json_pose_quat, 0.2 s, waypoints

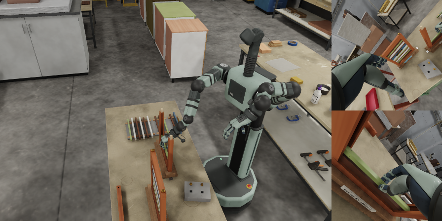R 629 -89 117, 6 -3 -100, 93 -35 7, 7, tips 13 29 104, 20 49 106, 6 49 105, -8 36 47. L 540 383 576, 0 0 -100, -95 33 1, 81, tips 13 10 103, 18 -89 104, 3 -89 105, -11 -90 102. Base. Camera 1321 995 1422, -43 -67 -61, -85 53 2
{"right": {"position": [0.629, -0.089, 0.117], "rotation": [0.032, 0.821, 0.569, 0.016], "gripper": 0.007, "thumb": [0.013, 0.029, 0.104], "index": [0.020, 0.049, 0.106], "middle": [0.006, 0.049, 0.105], "ring": [-0.008, 0.036, 0.047]}, "left": {"position": [0.540, 0.383, 0.576], "rotation": [0.001, 0.580, -0.815, -0.002], "gripper": 0.081, "thumb": [0.013, 0.010, 0.103], "index": [0.018, -0.089, 0.104], "middle": [0.003, -0.089, 0.105], "ring": [-0.011, -0.090, 0.102]}, "base": [0.000, 0.000, 0.000]}

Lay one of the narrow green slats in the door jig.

{"right": {"position": [0.629, -0.090, 0.106], "rotation": [0.032, 0.822, 0.568, 0.017], "gripper": 0.000, "thumb": [0.015, 0.042, 0.100], "index": [0.018, 0.041, 0.103], "middle": [0.005, 0.043, 0.103]}}
